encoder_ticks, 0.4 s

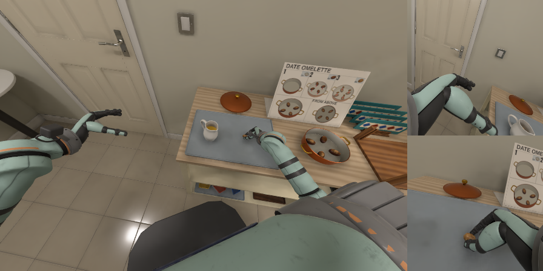R joints -8 32 6 112 32 -64 87, 426 -402 21, 39 33 -86, 65 -76 0, 5, tips 13 26 105, 13 51 106, 6 37 62. L joints 27 52 -18 133 63 -61 110, 451 107 286, 13 -89 -45, -99 -16 3, 81, tips 13 10 103, 18 -89 104, 3 -89 105. Torso joints 268. Base. Camera 115 -27 605, 54 -22 -81, -34 -94 3
1954,2407,2113,3323,2415,1325,3033,5,13,26,105,13,51,106,6,37,62,2354,2640,1844,3565,2766,1359,3303,81,13,10,103,18,-89,104,3,-89,105,268,0,0,2048

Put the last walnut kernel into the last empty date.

1953,2413,2120,3338,2430,1305,3039,0,14,38,101,15,40,102,6,37,57,2354,2641,1844,3566,2766,1359,3303,81,13,10,103,18,-89,104,3,-89,105,267,0,0,2048
